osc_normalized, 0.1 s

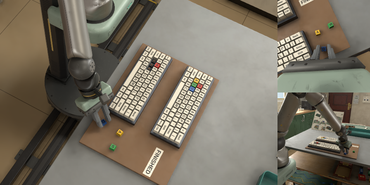R 325 -427 882, 45 -16 -88, -35 -94 0, 24. Camera 594 -966 2166, -15 47 -87, 88 46 10

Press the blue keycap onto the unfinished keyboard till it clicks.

[0.000, 0.000, 0.000, 0.000, 0.000, 0.000, 0.81]
